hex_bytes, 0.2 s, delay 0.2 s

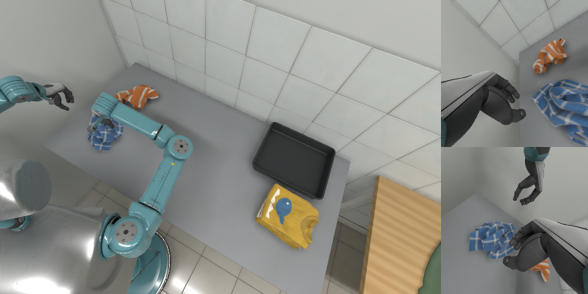R -429 749 502, 0 100 0, -74 0 67, 27, tips 15 26 124, 21 68 126, 4 68 125. L -617 734 584, 0 100 0, -1 0 -100, 27, tips 15 -26 124, 21 -68 125, 4 -68 125. Base. Camera 1692, 6 88 47, 100 -7 0

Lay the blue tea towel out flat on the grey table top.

8058A28B680280494AB9B800800800800800800800800800800800800800800800B96800800800800800800800800800800800800
